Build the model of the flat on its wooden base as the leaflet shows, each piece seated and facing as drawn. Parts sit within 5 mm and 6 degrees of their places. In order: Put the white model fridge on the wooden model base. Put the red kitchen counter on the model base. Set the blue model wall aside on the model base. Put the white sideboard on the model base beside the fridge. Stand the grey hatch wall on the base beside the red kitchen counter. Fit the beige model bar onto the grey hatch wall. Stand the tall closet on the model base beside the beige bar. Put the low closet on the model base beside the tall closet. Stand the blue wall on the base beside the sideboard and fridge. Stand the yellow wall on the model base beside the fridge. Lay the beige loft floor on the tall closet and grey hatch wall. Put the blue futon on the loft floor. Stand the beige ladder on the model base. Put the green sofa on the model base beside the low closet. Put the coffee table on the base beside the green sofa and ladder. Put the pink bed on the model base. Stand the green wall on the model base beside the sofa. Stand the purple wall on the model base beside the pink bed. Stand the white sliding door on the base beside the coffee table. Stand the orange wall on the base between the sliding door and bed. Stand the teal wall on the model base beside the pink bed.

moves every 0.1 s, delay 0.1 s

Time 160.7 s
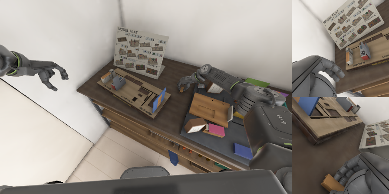C552 R563640379500600500409500542015t513525604i519553605m505553605r492534548l482534543e593572301 L417572325500600500488500401048t512491604i520431606m505430605r492466556l482468550e371544242

R489460507504512503500
R485461509505516505500r500501499l500501500
R481463512506519506500e512480497
R479464513506521507500
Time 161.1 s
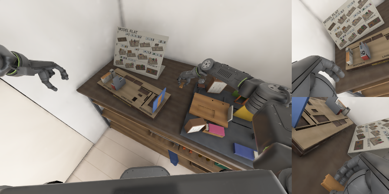C552 R560629381498600503414497552015t513525604i519553605m505553605r492535548l482534543e598567299 L417572325500600500488500401048t512491604i520431606m505430605r492466556l482468550e371544242

R479465513506522507500
R479465513506522507500
R479465513507522507500
R479465513507522507500
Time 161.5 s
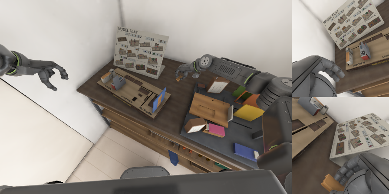C552 R554617386493599511429488569015t513525604i519553605m505553605r492535547l482535543e601560299 L417572325500600500488500401048t512491604i520431606m505430605r492466556l482468550e371544242

R478465513507521507500
R479466512506520507500
R481470511506518506500
R485475509505515505500
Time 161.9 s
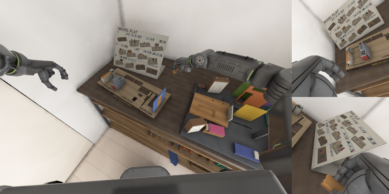C552 R547607390490598519447478582015t513525604i519553605m505553605r492535547l482535543e600553300 L417572325500600500488500401048t512491604i520431606m505430605r492466556l482468550e371544242

R490484506
R495490503502506502500t500510498m500494498r500501500
R498496500
hold
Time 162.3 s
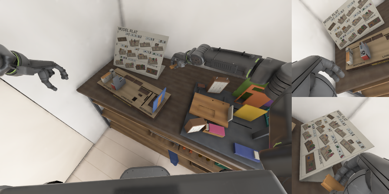C552 R543601393489596525459473587015t513525604i519552605m505553605r492536547l482535543e599550301 L417572325500600500488500401048t512491604i520431606m505430605r492466556l482468550e371544242

hold
hold
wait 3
B500500504
B498498513
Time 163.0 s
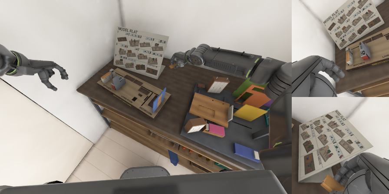C552 R543601393489596525461473588015t512524604i519552605m505552605r492536547l482535543e599550301 L417572325500600500488500401048t512491604i520431606m505430605r492466556l482468550e371544242

B497496528
B495495542
B494493554
B493492564
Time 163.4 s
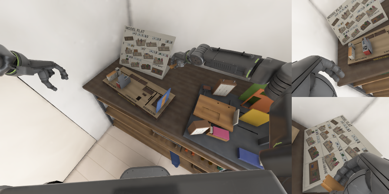C552 R543601393489596525461473588015t512524604i519552605m505552605r492536547l482535543e599550301 L417572325500600499488499401048t512491604i520431606m505430605r492466556l482468550e371544242

B492491571
B492491575
B492490575
Rt501511497i500496499 B492491572
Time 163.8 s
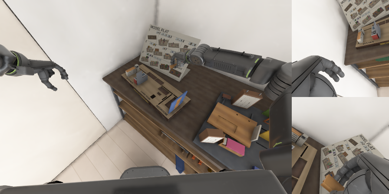C552 R543601393489596525461473588015t512524604i519552605m505552605r492536547l482535543e599550301 L417572325500600500488500401048t512491604i520431606m505430605r492466556l482468550e371544242

B493492566
B494493557
B495494545
B496496531
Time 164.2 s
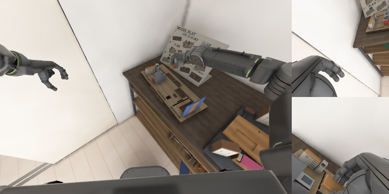C552 R543601393489596525461473588015t513525604i520552605m505552605r492536547l482535543e599550301 L417572325500600500488500401048t512491604i520431606m505430605r492466556l482468550e371544242

B498498517
hold
hold
hold
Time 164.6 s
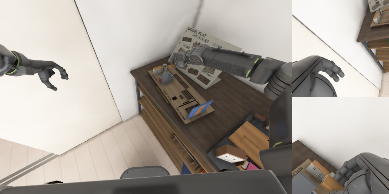C552 R543601393489596525461473588015t513525604i520552605m505552605r492536547l482535543e599550301 L417572325500600500488500401048t512491604i520431606m505430605r492466556l482468550e371544242

hold
R501500498
R503505498503501501500
R505512497505502501500
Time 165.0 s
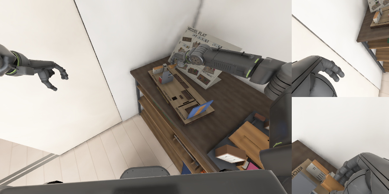C552 R543601393489596525461473588015t513525604i520552605m505552605r492536547l482535543e599550301 L417572325500600500488500401048t512491604i520431606m505430605r492466556l482468550e371544242

R505521498
R504529498503502501500
R502535498
R501537498
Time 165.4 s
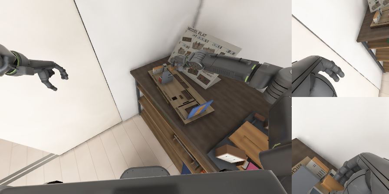C552 R545606393489595529462469587015t513525604i520552605m505552605r492536547l482535543e600554300 L417572325500600500488500401048t512491604i520431606m505430605r492466556l482468550e371544242

R500535499
R500531499
R500522499
hold
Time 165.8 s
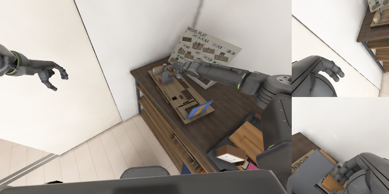C552 R545617393488595530463468587015t513525604i520552605m505552605r492536547l482535543e599560300 L417572325500600500488500401048t512491604i520431606m505430605r492466556l482468550e371544242

hold
hold
R501500498
hold
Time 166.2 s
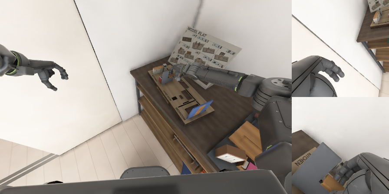C552 R545620393488595530463468587015t513525604i520552605m505552605r492536547l482535543e598562300 L417572325500600500488500401048t512491604i520431606m505430605r492466556l482468550e371544242

R501500499
R501502499500498501500
R501504500501496502500
R501505500
R500506499
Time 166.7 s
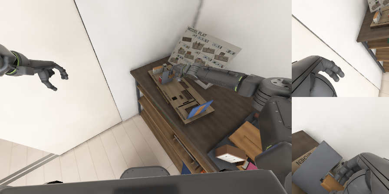C552 R545621393487595530462468586015t513525604i520552605m505552605r492536547l482535543e598562300 L417572325500600500488500401048t512491604i520431606m505430605r492466556l482468550e371544242

R500507499
R500506499
R499503500
R499501502
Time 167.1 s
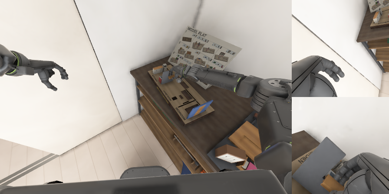C552 R545623393486594530461467586015t513525604i520552605m505552605r492536547l482535543e598563301 L417572325500600500488500401048t512491604i520431606m505430605r492466556l482468550e371544242

R498501502496500499500
R499501502493500497500e485477514
R499501502490500495500
R499500502489500494500
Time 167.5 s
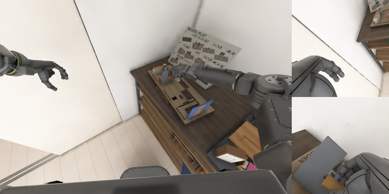C552 R544624394487596526460471587015t513525604i520552605m505552605r492536547l482535543e596561303 L417572325500600500488500401048t512491604i520431606m505430605r492466556l482468550e371544242

R500499502488501494500
R501499501488501494500
R500499500488501495500
R500500500489500495500
